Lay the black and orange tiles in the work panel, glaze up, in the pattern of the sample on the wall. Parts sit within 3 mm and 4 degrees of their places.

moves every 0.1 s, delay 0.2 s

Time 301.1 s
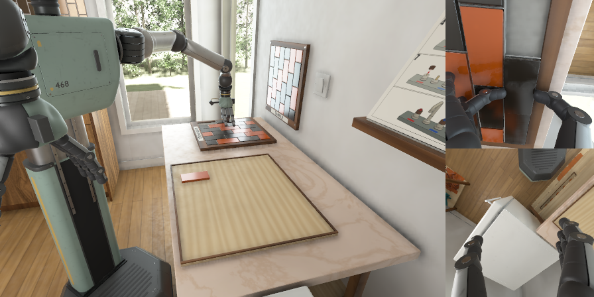C526 R435561333500600500552500585126t500425645i523574647m500574647r477574647e363471324 L507629602501600497477503597042t500531630i523398629m500471631r477403634e447519579

hold
hold
Lt500494498m500510497r500498499
Lt500499500m500501500r500499500
Lt500501500m500499500
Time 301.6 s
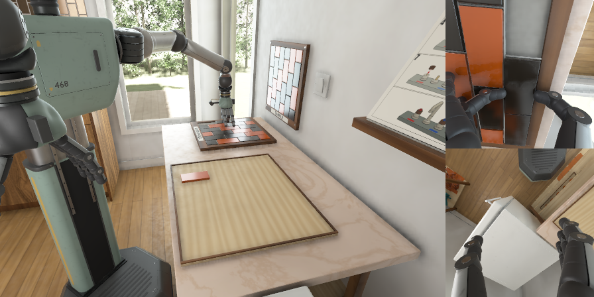C526 R435561333500600500552500585126t500425645i523574647m500574647r477574647e363471324 L506629602501600496477504597042t500531630i523398629m500471631r477403634e447519579

hold
Lt500502500m500498500
Lt500503500
Lm500496501
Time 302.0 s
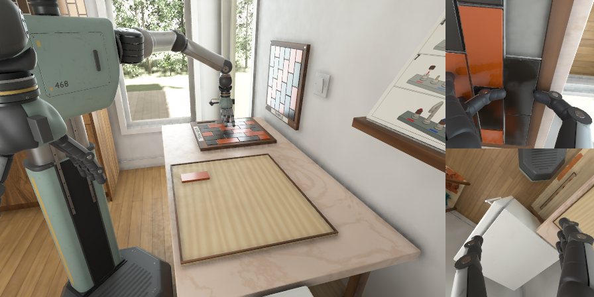C526 R435561333500600500552500585126t500425645i523574647m500574647r477574647e363471324 L506629602501600496477504597043t500531629i523398629m500471630r477403634e447519579

Lt500504501
L499500500m500496501
Lt500503501m500496501
L499497500t500503501m500496501
L498491500t500503501m500496502
L498483496t500501500m500499501e492499504
